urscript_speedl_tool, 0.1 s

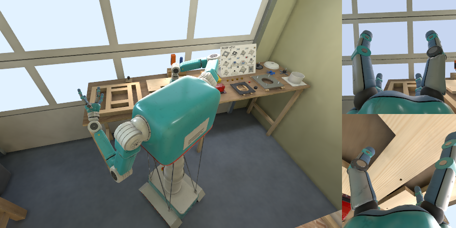R 53 848 1146, -1 100 0, -26 0 96, 122, tips 0 -68 123, 96 0 108, 0 67 123, -96 0 108. L -461 612 785, -22 -53 82, 80 -58 -16, 126, tips 0 73 123, 73 0 123, 0 -73 123, -73 0 123. Base. Camera 910, 2 70 71, 100 -3 0

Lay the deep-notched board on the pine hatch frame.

speedl(in_tool([0.004, 0.006, 0.070, 0.00, 0.00, 0.00]), a=5) # right
rq_move(8) # right
set_thumb([0.000, 0.000, 0.000]) # right
set_index([0.000, 0.000, 0.000]) # right
set_middle([0.000, 0.000, 0.000]) # right
set_ring([0.000, 0.000, 0.000]) # right
speedl(in_tool([0.000, 0.000, 0.000, 0.00, 0.00, 0.00]), a=5) # left
rq_move(0) # left
set_thumb([0.000, 0.000, 0.000]) # left
set_index([0.000, 0.000, 0.000]) # left
set_middle([0.000, 0.000, 0.000]) # left
set_ring([0.000, 0.000, 0.000]) # left
set_base([0.000, 0.000, 0.00])
